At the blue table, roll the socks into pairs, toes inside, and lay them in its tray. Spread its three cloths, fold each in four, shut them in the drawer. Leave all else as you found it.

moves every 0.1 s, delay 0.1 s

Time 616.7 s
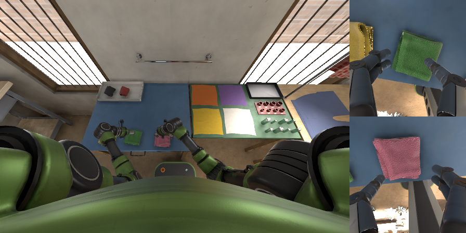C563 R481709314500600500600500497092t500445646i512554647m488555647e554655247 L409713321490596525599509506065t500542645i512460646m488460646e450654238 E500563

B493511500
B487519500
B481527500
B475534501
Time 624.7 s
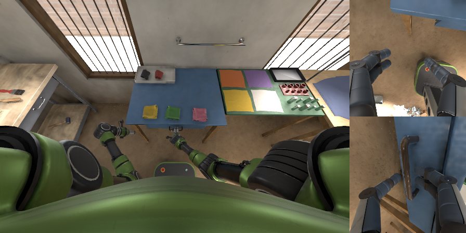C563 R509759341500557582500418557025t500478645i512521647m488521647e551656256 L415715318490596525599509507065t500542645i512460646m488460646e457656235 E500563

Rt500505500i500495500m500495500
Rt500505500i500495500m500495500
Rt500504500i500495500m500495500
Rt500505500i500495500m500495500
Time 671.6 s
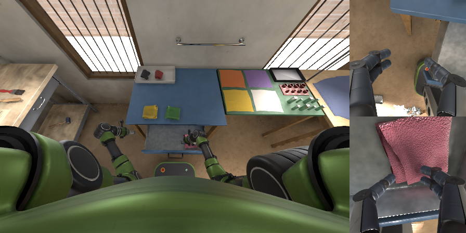C563 R536755309510600500600490502047t500468646i512532647m488531647e563657235 L415715318490596525599509507065t500542645i512460646m488460646e457657236 E500563

R497500497500500499500t500506500i500495500m500494500
R498500497t500506500i500494500m500494500
R498500497t500506500i500494500m500494500
R498500498t500506500i500495500m500494500
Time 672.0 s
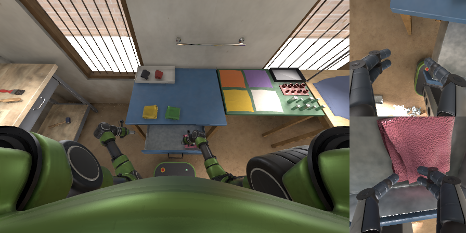C563 R535755308511599500599489502033t500475646i512526647m488525647e563657235 L415715318490596525599509507065t500542645i512460646m488460646e457657236 E500563

R498500498500499499500t500506500i500494500m500494500
R498501498i500494500m500495500
R499503499t500504499i500497499m500497499
R500505499t500501500i500498500m500498500
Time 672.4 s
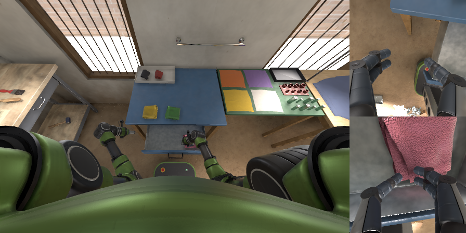C563 R534756308512599500599488503021t500481646i512519647m488519647e564657235 L415715318490596525599509507065t500542645i512460646m488460646e457657236 E500563

R500506499
R500507499t500499500
R500508499
R500509499
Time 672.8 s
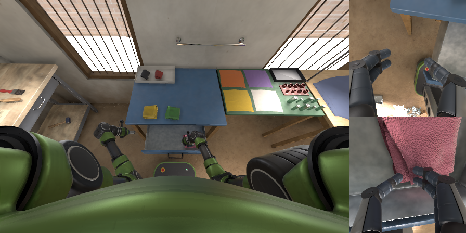C563 R534758308512599500599488503019t500482646i512518647m488517647e563657236 L415715318490596525599509507065t500542645i512460646m488460646e457657236 E500563

R500508500
R500507499
R500505499
Rm500501500
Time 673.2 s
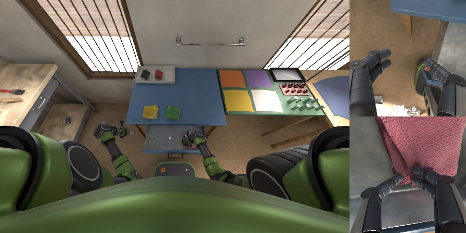C563 R534760308512599500599488503019t500482645i512518647m488517647e563657238 L415715318490596525599509507065t500542645i512460646m488460646e457657236 E500563

Ri500499500
hold
Rt500498501
Rt500502501i500495500m500496500
Rt500503501m500495500
Rt500504500i500495500
Rt500505500i500494500m500495500
Rt500505500i500494500m500495500
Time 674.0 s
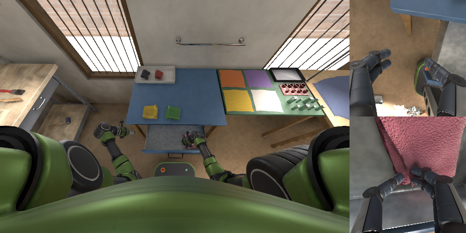C563 R534760308512599500599488503013t500485645i512515647m488514647e563657238 L415715318490596525599509507065t500542645i512460646m488460646e457657236 E500563

Rt500505500i500494499m500495500
Rt500500499i500499499m500494500
Rt500500499i500499499m500493499
Rt500505498i500495498m500496498
Rt500509498i500492498m500494497
Rt500511496i500490497m500493496
hold
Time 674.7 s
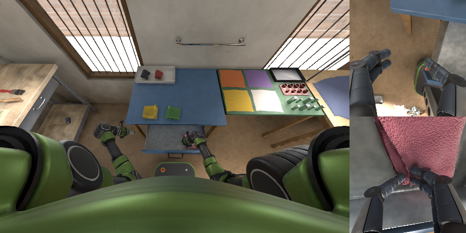C563 R534760308512599500599488503008t500488645i512514647m488512647e563657238 L415715318490596525599509507065t500542645i512460646m488460646e457657236 E500563

hold
hold
R500500498
R499498498
R499496498
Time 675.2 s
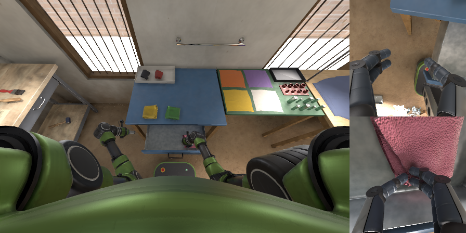C563 R527757315512599500599488501001t500492643i512511646m488510645e554653245 L408711328490596526600509505065t500542645i512460646m488460646e448653245 E500563

R499495499
R499493499m500495499
R500492499
R500493499
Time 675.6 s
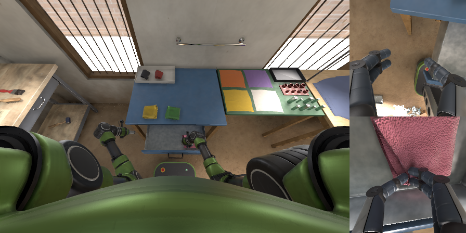C563 R534759308512599500599488503000t500492643i512509646m488509645e563657237 L415715318490596525599509507065t500542645i512460646m488460646e457656236 E500563

R500494500
R500496499
Rt500504499
hold
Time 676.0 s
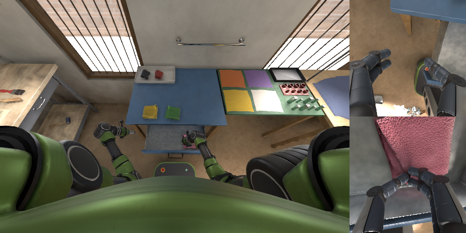C563 R534757308512599500599488503000t500493643i512509646m488506645e564657236 L415715318490596525599509507065t500542645i512460646m488460646e457656236 E500563

hold
Rm500498499
Rt500504498i500494498 L502500499t500502500i500497500m500497500
R501499499501500502500 L509501499499500500500
R501499500501500503500 L519502499498500500500t500504500i500496500m500496500
R501500499500500504500 L527503499497501499500
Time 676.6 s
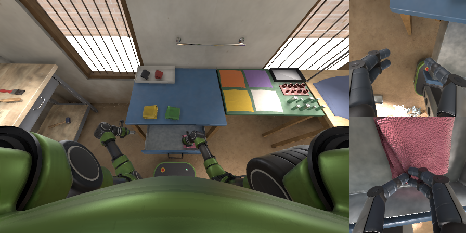C563 R534756308511599500599489503000t500494643i512509646m488505645e564657236 L416715318490596525599509507068t500543645i512458646m488458646e457656235 E500563

R501500500500500504500 L531503499497501499500t500504500i500497500m500497500
R501500500500500505500 L534505499497501499500t500504500i500496500m500496500
R501499500500500505500 L536506499497501499500
R501499499500500506500 L538507499497501499500t500504500i500495500m500495500
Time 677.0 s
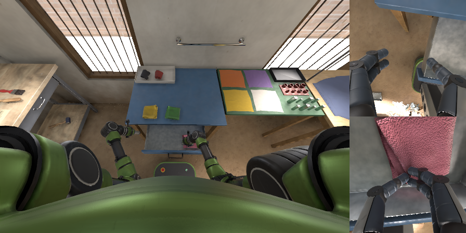C563 R526753315506600500600494501000t500494643i512509646m488505645e554653242 L419713328491597521600508504075t500547645i512455646m488455646e449652240 E500563

R501499499500500506500 L540508499496501498500
R501500499500500506500 L541509499496501498500t500505500i500495500m500495500
R501500499500500506500 L542510499496501498500i500497500
R501500499500500506500 L543511499496501499500t500506500i500494500m500494500
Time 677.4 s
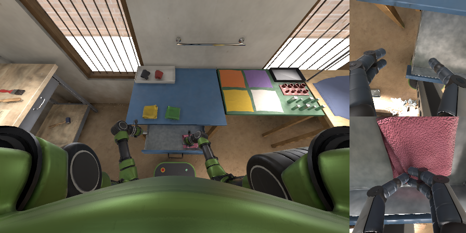C563 R527753315499600500600501501000t500494643i512509646m488505645e554653242 L432716328493598517600507502084t500551645i512450646m488450646e448652237 E500563

R501500499500500507500 L543513499496501499500t500503500i500497500m500497500
R501500500500500507500 L544514499496501499500t500506500i500494500m500494500
R501500500500500507500 L544514499496501498500t500503500i500497500m500497500
R501500500500500507500 L544515499497501498500t500505500i500494500m500495500
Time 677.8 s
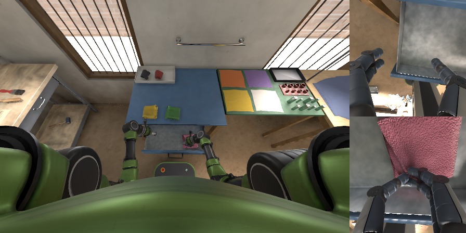C563 R527753315491600500600509501000t500494643i512509646m488505644e553653242 L447720327493599512600507501094t500556645i512445647m488445646e444652236 E500563

R501499499500500506500 L543516499497501499500i500496500
R501499499500500506500 L542517498t500505500i500495500m500495500
R501500499500500506500 L541518498498500499500
R501500499500500507500 L541519498498500499500t500504500i500496500m500496500
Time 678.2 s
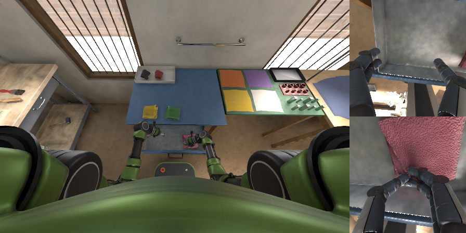C563 R527753315483599500599517501000t500494643i512509646m488505644e553653243 L463726327494600508600506499105t500561645i512439647m488440647e441652238 E500563

R501500500500500507500 L540520499498501499500t500504500i500496500m500496500
R501500500500500506500 L538521499498501499500t500504500i500496500m500496500
R501500500500500506500 L536521499498501499500t500503500i500497500m500496500
R501500499500500506500 L535521498498500499500t500503500i500498500m500497500
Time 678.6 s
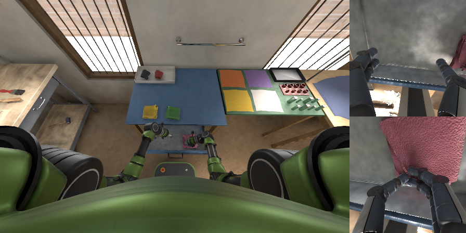C563 R527753315475597500597525501000t500494643i512509646m488505644e552653245 L477733326494600505600506499115t500567645i512434647m488435647e440653244 E500563

R501500499500500506500 L533521498498500500500t500503500i500497500m500497500
R500499499500500505500 L530520498498500500500
R500499499500500505500 L528519499t500502500i500497500m500498500
R500500499500500504500 L526518498498500499500
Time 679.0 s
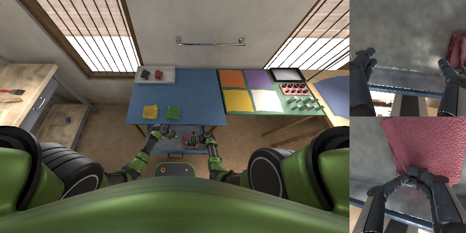C563 R527753315469595500595531501000t500494643i512509646m488505644e552653247 L488741326494600502600506498123t500570645i512431647m488431646e442653251 E500563

R500500499500500504500 L523516498
R500500499 L515510499
hold
hold
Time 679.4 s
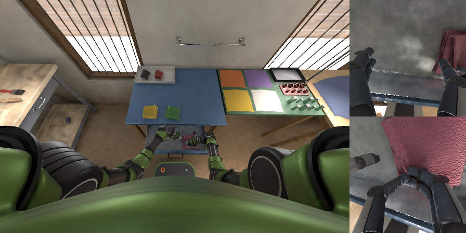C563 R527753315464593500593536501000t500494643i512509646m488505644e552653248 L496747325494600500600506498125t500572645i512429647m488430646e445653257 E500563

hold
hold
hold
hold
L499500499
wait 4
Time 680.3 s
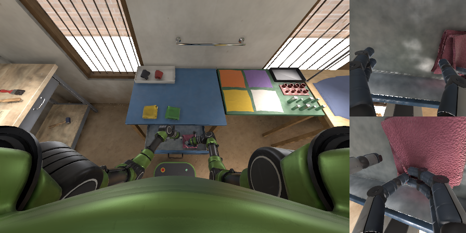C563 R527753315464593500593536501000t500494643i512509646m488505644e552653248 L497747325495600500600505498125t500572645i512429647m488429646e445653257 E500563

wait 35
L500500500
L501504499
L503509499
L504514498
L505516498
L504517498
